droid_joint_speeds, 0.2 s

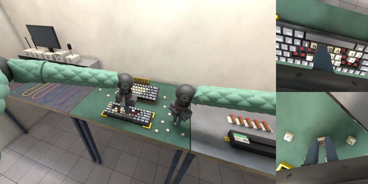R joints 84 46 -97 123 -100 83 126, 622 -128 26, 0 0 -100, -74 -67 -1, 16. L joints 95 48 -106 122 86 -78 65, 637 161 49, 0 0 -100, 16 99 0, 0. Torso joints 599. Camera 149 14 573, 79 13 -60, 16 -99 0

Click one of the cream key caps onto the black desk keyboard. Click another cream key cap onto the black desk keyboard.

[0.11, -0.38, 0.05, -0.12, 0.15, 0.08, -0.17, 1.00, 0.08, 0.06, 0.05, -0.11, 0.14, -0.08, -0.46, 0.75, 0.003]
